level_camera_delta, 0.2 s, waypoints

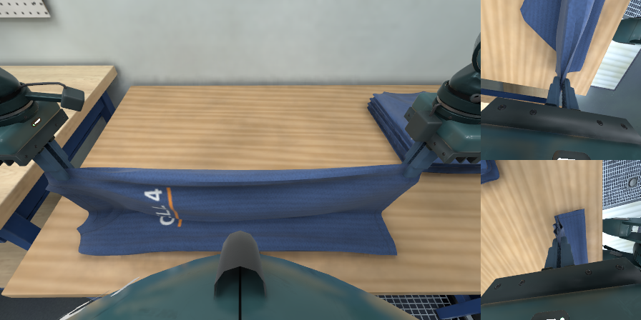R 303 306 253, 0 100 -3, 0 -3 -100, 4. L -315 306 249, 1 100 -3, 0 -3 -100, 7. Base. Head 0 48. Camera 1281, 0 74 67, 100 0 0

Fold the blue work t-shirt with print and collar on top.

R500516512498500500496 L500516512498500500499 B500500500
